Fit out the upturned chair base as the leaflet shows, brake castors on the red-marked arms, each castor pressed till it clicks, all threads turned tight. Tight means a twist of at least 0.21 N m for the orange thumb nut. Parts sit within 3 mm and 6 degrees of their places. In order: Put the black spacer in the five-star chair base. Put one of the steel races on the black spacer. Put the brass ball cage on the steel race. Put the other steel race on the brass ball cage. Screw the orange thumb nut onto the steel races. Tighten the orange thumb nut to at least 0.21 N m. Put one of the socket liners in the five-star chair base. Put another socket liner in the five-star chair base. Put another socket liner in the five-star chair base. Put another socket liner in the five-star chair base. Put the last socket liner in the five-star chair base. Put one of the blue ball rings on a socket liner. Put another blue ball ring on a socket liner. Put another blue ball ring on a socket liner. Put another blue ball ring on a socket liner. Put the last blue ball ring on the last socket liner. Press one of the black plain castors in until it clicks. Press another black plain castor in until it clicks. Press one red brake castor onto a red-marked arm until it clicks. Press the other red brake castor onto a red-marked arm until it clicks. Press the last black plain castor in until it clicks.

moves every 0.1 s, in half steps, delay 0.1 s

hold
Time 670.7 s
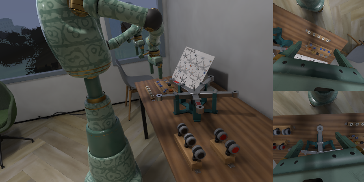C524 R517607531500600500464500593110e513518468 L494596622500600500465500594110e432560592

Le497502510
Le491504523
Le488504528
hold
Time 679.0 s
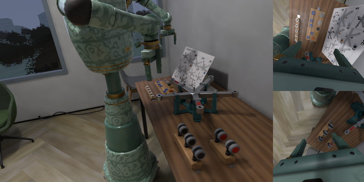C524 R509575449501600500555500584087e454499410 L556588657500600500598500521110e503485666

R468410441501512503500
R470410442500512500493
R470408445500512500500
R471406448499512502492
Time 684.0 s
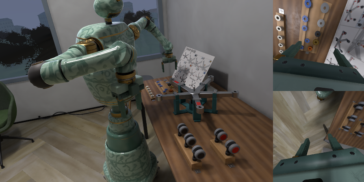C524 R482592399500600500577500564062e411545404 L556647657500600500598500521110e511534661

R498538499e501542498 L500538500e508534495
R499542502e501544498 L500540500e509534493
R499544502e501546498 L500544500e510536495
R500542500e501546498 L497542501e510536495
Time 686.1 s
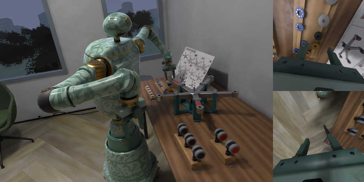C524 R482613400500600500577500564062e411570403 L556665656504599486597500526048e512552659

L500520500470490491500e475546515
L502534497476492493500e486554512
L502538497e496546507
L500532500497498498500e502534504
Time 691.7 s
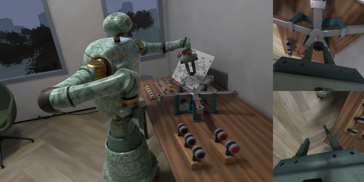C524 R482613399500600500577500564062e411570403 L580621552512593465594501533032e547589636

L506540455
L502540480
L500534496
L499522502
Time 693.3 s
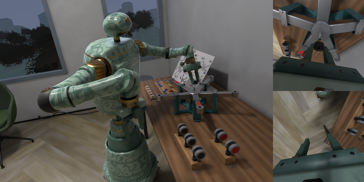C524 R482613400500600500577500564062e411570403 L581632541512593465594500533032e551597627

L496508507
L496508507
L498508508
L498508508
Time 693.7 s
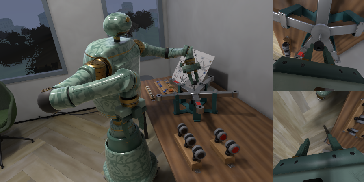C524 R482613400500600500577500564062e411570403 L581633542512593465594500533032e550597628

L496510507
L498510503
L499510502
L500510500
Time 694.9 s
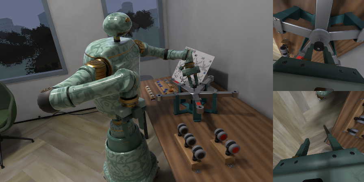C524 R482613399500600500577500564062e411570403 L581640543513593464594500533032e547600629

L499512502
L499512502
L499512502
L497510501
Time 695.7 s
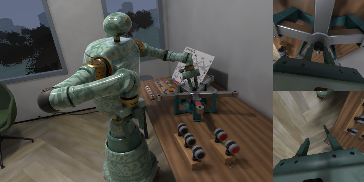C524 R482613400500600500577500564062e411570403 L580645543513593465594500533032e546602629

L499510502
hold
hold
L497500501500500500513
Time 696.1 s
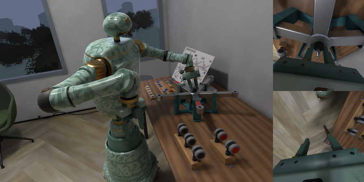C524 R482613400500600500577500564062e411570403 L581647543512593465594500533032e546603629

hold
hold
L500486500
L500470500
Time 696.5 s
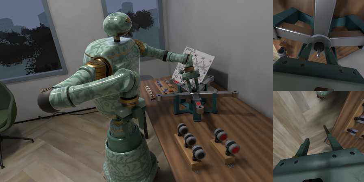C524 R482613400500600500577500564062e411570403 L580647543512593465594500533045e546603629

L500450500
L499436502
L498436511502500501500
L496446526506502501500
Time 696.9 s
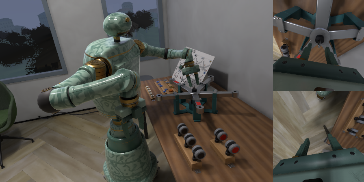C524 R482613400500600500577500564062e411570403 L580636544513593465594500533045e548598630

L491458553508504502500
L486468582510506503500
L480478603511506504500
L478488610513506505503
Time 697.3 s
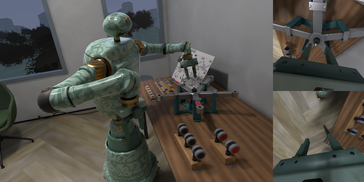C524 R482613400500600500577500564062e411570403 L578628557510595470595500530045e546590637

L478502610513506505500
L479512613513506505500
L477522612513506505500
L478530610514506504500
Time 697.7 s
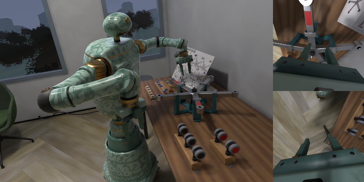C524 R482613400500600500577500564062e411570403 L574629580506597478596500526048e533576651

L477536608514506504500
L477540605512506503503
L477542605512506503500
L477540605512506503500
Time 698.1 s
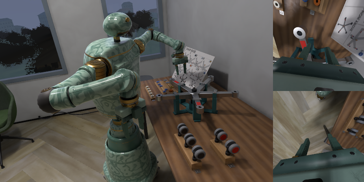C524 R482613400500600500577500564062e411570403 L570637602503599486598500522051e520560657

L478536606514506504500
L476534607514506504500
L476534607512506503500
L476534609513506501503e475488503
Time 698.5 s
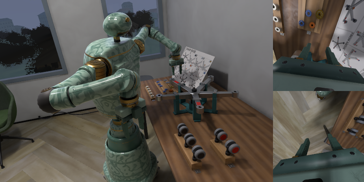C524 R482613400500600500577500564062e411570403 L565645627500600496599500517051e512550658

L477536608515506502500
L477538605515506502500
L476542602513506501500
L474546601513506501500
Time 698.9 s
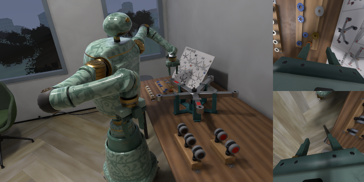C524 R482613400500600500577500564062e411570403 L560654650499600506599500513054e509550659

L474552598513504501500
L477558593513504501500
L482562576512504503500
L487564553509504501500
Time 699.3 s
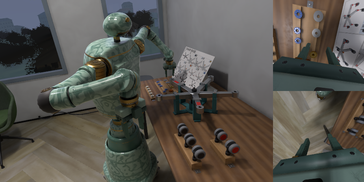C524 R482613400500600500577500564062e411570403 L556664667499599514600500510054e510552659

L492556528
L498542508503500499500
L500526500
hold
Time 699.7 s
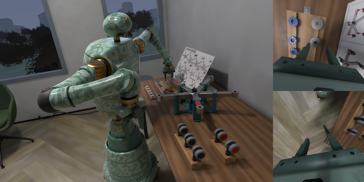C524 R482613400500600500577500564062e411570403 L555674673498599517600500508054e515559659

L501502498
L501500498
hold
hold
hold
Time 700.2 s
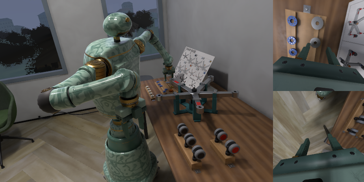C524 R482613400500600500577500564062e411570403 L555675673499598517600500508054e516561659

hold
L501500498
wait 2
L491506507
L484512511
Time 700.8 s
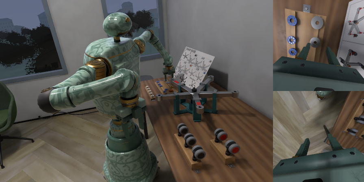C524 R482613400500600500577500564062e411570403 L555675672499598517600500508054e516561659

L482520510500502500500
L486526508
L492526505
L496520502
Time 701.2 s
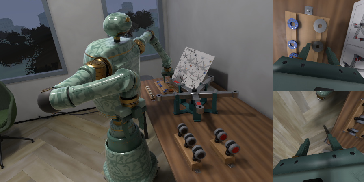C524 R482613400500600500577500564062e411570403 L552680675499598517600500507054e517562659

L499512502
hold
L500502500
L500500500500500500460
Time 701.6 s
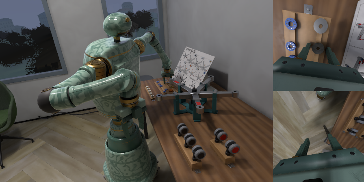C524 R482613400500600500577500564062e411570403 L552682675499598517600500507054e518565659

L498500499500500500460
L500498500500500500461
hold
L500500500
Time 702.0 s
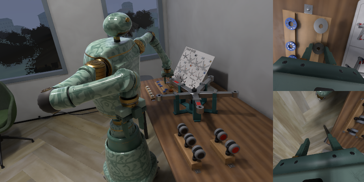C524 R482613400500600500577500564062e411570403 L552682675499598517600500507039e518565659

hold
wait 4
L500482500
L501464498
L502446489e471464506
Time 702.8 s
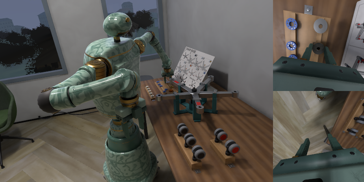C524 R482613400500600500577500564062e411570403 L552680675499598517600500507039e518564659

L504436477
L512430453
L519432430500502500500
L521436415
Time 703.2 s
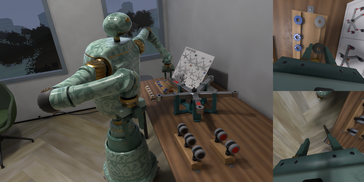C524 R482613400500600500577500564062e411570403 L554667668499598518600500507039e512555659

L522442408500502500500
L524448405499502502500
L525452403499502502500
L524456402
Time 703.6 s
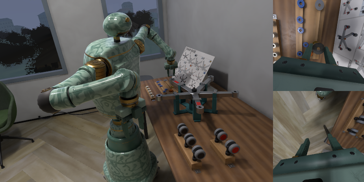C524 R482613400500600500577500564062e411570403 L558655648499598518600500506039e511550659

L523458400498502499500
L521460398e526532499
L521460398500502500500
L525460401500502500500
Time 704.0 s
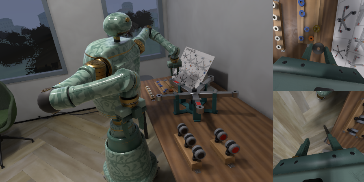C524 R482613400500600500577500564062e411570403 L563646627500598518600500505039e515553658

L525460401
L522456401499502502500
L521452403
L522450406500502500500
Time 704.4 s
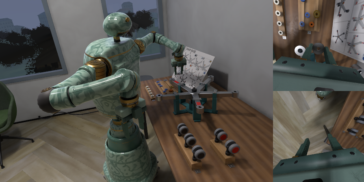C524 R482613400500600500577500564062e411570403 L568636604499598518600500503039e528570654

L523452404
L525456401500502500500
L524462398e585536416
L523470395498504499500e581500416
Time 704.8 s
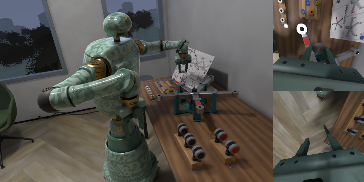C524 R482613400500600500577500564062e411570403 L572627587500598518600500502039e540584644

L523476392e574480416
L521486391e567474412
L520496393499502502500e558482407
L520508397e547500407
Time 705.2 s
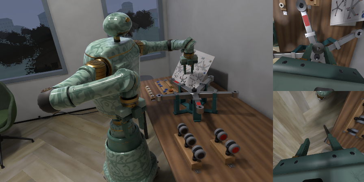C524 R482613400500600500577500564062e411570403 L577623564500598518600500500039e556582626

L517518405e535512414
L511532427
L507542453498502499500
L503540479
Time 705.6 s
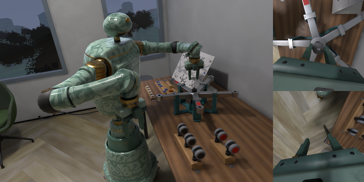C524 R482614399500600500577500564062e411570403 L580628547500598518600500500039e563583608

L500534493
L497522501
L499510502
hold
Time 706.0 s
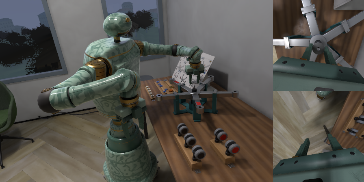C524 R482613400500600500577500564062e411570403 L580634545500598518600500499039e563588605

hold
hold
hold
L497500501
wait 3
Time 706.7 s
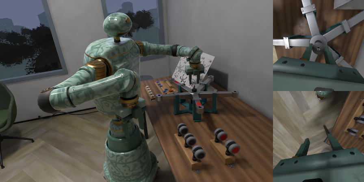C524 R482613400500600500577500564062e411570403 L580634545500598518600500499039e563588605

L499502502
L499506502
L500510500
L500510500
L500510500
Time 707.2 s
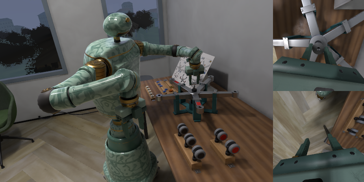C524 R482613400500600500577500564062e411570403 L580636545500598518600500499039e563589605

L500510500
L500510500
L497512501
L497512501
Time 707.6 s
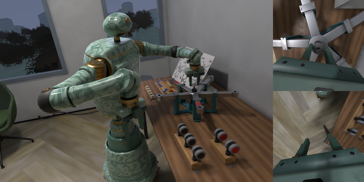C524 R482613400500600500577500564062e411570403 L580638545500598518600500499039e562591605

L497512501
L497512501
L497510501
L497512501
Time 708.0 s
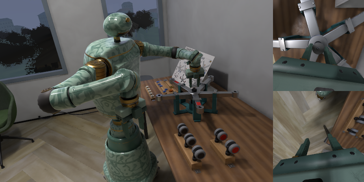C524 R482613400500600500577500564062e411570403 L580641545500598518600500499039e562593605

L497512501
L497510501
L497510501
L497512501
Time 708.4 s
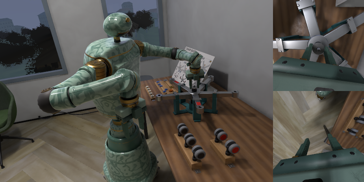C524 R482613400500600500577500564062e411570403 L580643545500598518600500499039e561595605

L497512501e494516499
L497510501
hold
hold
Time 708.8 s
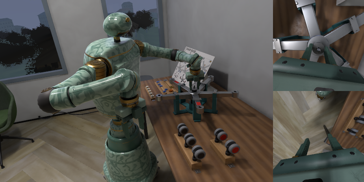C524 R482613400500600500577500564062e411570403 L580645545500598518600500499039e560597605

L497500501500500500513
hold
hold
L499488502
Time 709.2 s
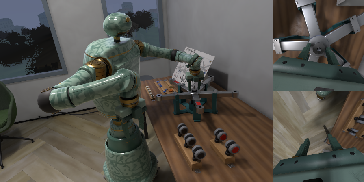C524 R482613400500600500577500564062e411570403 L580646545500598518600500499052e560597605

L499470502
L500452500
L499438502
L496438514497498501500
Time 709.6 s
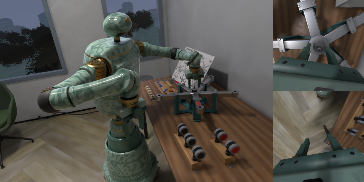C524 R482613400500600500577500564062e411570403 L580639545500598518600500499052e562590605

L493446531497496501500
L488460558497496501500
L485472584497496501500
L482486599496494500500e454494596
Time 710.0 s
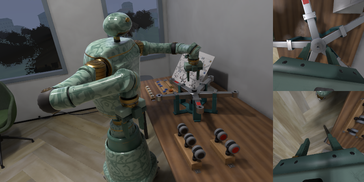C524 R482613399500600500577500564062e411570403 L579629552500599516600500501052e561584613

L483500606496494500500
L484516607497494501500
L487528607497494501500
L489538603497494501500
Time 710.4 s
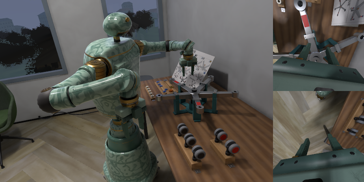C524 R482613400500600500577500564062e411570403 L576629573500599512600499505052e550583633

L491544600496494500500
L492546598496494500500
L491546597496494500500
L487544599496494500500
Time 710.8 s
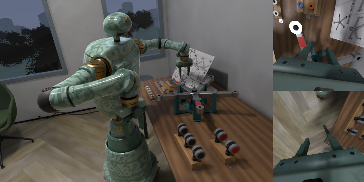C524 R482613400500600500577500564062e411570403 L574638594499600509600500509052e535577649

L482542599496494500500
L477542596496494500500
L474544594494494499500
L469546591494494499500
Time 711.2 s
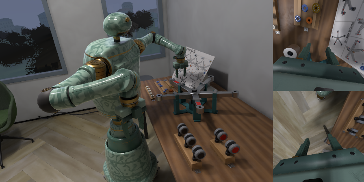C524 R482613400500600500577500564062e411570403 L571647615499600506599500514052e522565657

L465550589496494500500e461470511
L462556582496494500500e470484508
L464562576496494500500e484494504
L469566563497494498500e496504502
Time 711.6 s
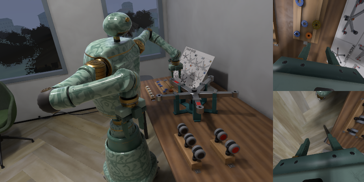C524 R482613400500600500577500564062e411570403 L564658633499600502598500518052e514558659

L479566543497496498500e506520501
L487556522e518524497
L496542507e515522498
L500524500e514514497
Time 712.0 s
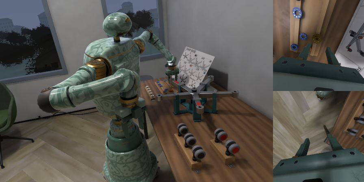C524 R482613400500600500577500564062e411570403 L559671643500600499598500521052e515561659

Le505506499
L498502499
hold
hold
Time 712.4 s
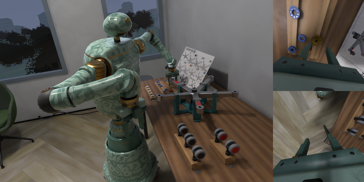C524 R482613400500600500577500564062e411570403 L559675644500600500598500521052e517563659

hold
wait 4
L494506506
L487512511
L484522511
